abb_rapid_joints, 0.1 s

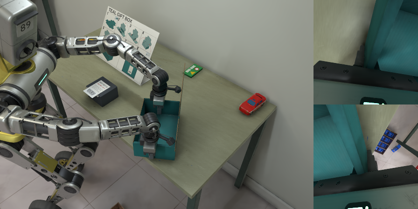R joints 93 10 -108 42 106 -80 28, 600 -125 799, 0 0 -100, 4 -100 0, 9. L joints 95 14 -111 50 106 -79 36, 589 135 801, 0 0 -100, 4 -100 0, 10. Torso joints 287. Base. Camera 757 -821 1818, -13 69 -71, 98 18 -1
T_ROB_R: MoveAbsJ [92.8,9.8,-108.3,41.9,105.7,-80.3,27.9], vmax, fine, tool0;
T_ROB_R: g_MoveTo 9.1;
T_ROB_L: MoveAbsJ [95.0,13.6,-110.6,49.6,106.5,-78.8,35.8], vmax, fine, tool0;
T_ROB_L: g_MoveTo 9.6;
Set_torso [287.4];
Set_base [0.0,0.0,0.0];

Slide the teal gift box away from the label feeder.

T_ROB_R: MoveAbsJ [91.5,9.6,-108.7,41.4,105.3,-79.1,27.7], vmax, fine, tool0;
T_ROB_R: g_MoveTo 6.6;
T_ROB_L: MoveAbsJ [94.8,13.3,-110.6,48.8,106.5,-78.9,35.5], vmax, fine, tool0;
T_ROB_L: g_MoveTo 36.1;
Set_base [0.0,-0.1,0.0];
